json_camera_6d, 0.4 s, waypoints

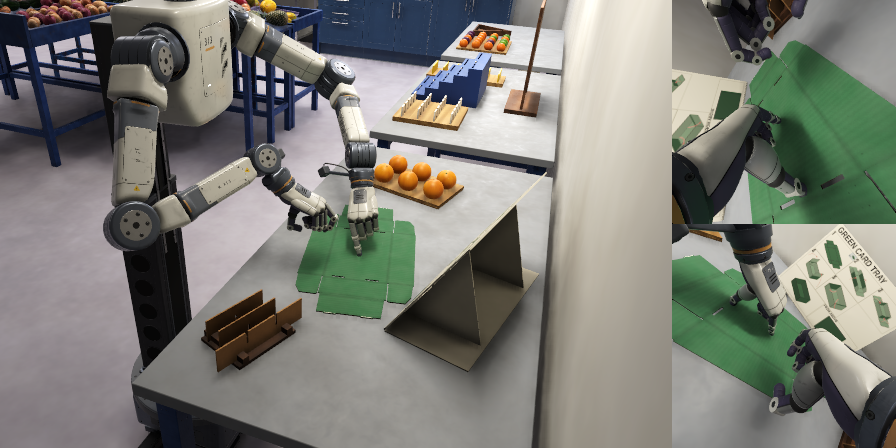R -58 21 1358, 3 87 49, 99 3 -11, 30, tips 16 16 107, 16 79 108, 6 43 74, -10 40 66, -22 39 60. L 68 43 1456, 18 87 46, 16 -49 86, 74, tips 15 14 122, 15 -106 124, 6 -44 74, -10 -40 66, -22 -39 60. Base. Camera 1624, 4 -87 -50
{"right": {"position": [-0.058, 0.021, 1.358], "rotation": [0.110, -0.493, 0.863, 0.994, 0.031, -0.109], "gripper": 0.030, "thumb": [0.016, 0.016, 0.107], "index": [0.016, 0.079, 0.108], "middle": [0.006, 0.043, 0.074], "ring": [-0.010, 0.040, 0.066], "little": [-0.022, 0.039, 0.060]}, "left": {"position": [0.068, 0.043, 1.456], "rotation": [-0.970, 0.079, 0.228, 0.162, -0.489, 0.857], "gripper": 0.074, "thumb": [0.015, 0.014, 0.122], "index": [0.015, -0.106, 0.124], "middle": [0.006, -0.044, 0.074], "ring": [-0.010, -0.040, 0.066], "little": [-0.022, -0.039, 0.060]}, "base": [0.000, 0.000, 0.000]}

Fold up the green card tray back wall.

{"right": {"position": [-0.066, 0.066, 1.385], "rotation": [0.110, -0.493, 0.863, 0.994, 0.040, -0.104], "gripper": 0.030, "thumb": [0.016, 0.016, 0.106], "index": [0.016, 0.078, 0.107], "middle": [0.006, 0.043, 0.075], "ring": [-0.010, 0.040, 0.066], "little": [-0.021, 0.039, 0.060]}, "left": {"position": [0.066, 0.052, 1.464], "rotation": [-0.972, 0.068, 0.226, 0.165, -0.489, 0.857], "gripper": 0.058, "thumb": [0.019, 0.008, 0.123], "index": [0.017, -0.101, 0.125], "middle": [0.006, -0.044, 0.074], "ring": [-0.011, -0.039, 0.067], "little": [-0.021, -0.038, 0.060]}, "base": [0.000, 0.000, 0.000]}
